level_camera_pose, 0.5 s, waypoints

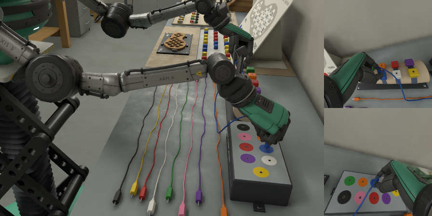R 250 418 601, 17 96 24, 90 -5 -44, 0, tips 15 37 124, 16 57 126, 7 45 63, -10 43 56, -22 42 51. L 256 373 944, 8 96 -27, -98 3 -18, 0, tips 17 -38 124, 16 -58 126, 7 -45 62, -10 -43 56, -22 -41 51. Base. Camera 508, 1 49 87, 100 -1 0
R563604400517596524590495456000t500500500i500500500m500500500r500500500l500500500 L564593486508596473402503482000t500500500i500500500m500500500r500500500l500500500 B500500500

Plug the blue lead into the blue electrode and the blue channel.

R562610400516596523590496456000t506536481i508463477m500499501 L564599486507596473402502482000t501463480i508538477l501501501
